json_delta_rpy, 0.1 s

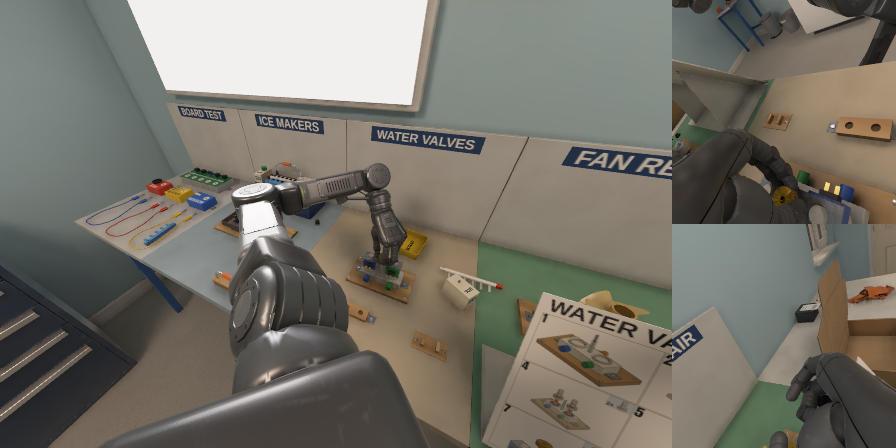R 604 57 336, 49 66 -57, 80 -60 0, 19, tips 17 23 106, 17 71 108, 6 43 74, -10 40 66, -21 39 59. L 278 477 102, 0 0 -100, -5 100 0, 12, tips 21 -32 124, 23 -56 123, 7 -63 125, -10 -43 56, -22 -42 51. Base. Head 72 38. Camera 33 86 579, 22 75 -62, 95 -30 -3

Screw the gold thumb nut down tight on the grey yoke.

{"left": {"rotation": {"roll": -0.2, "pitch": -0.1, "yaw": -6.0}, "grip": 0.00, "thumb": {"thumb_x": 4.1, "thumb_y": 0.2, "thumb_z": 0.2}, "index": {"index_x": 0.1, "index_y": 0.6, "index_z": -1.2}, "middle": {"middle_x": -0.3, "middle_y": 1.2, "middle_z": -1.2}}}
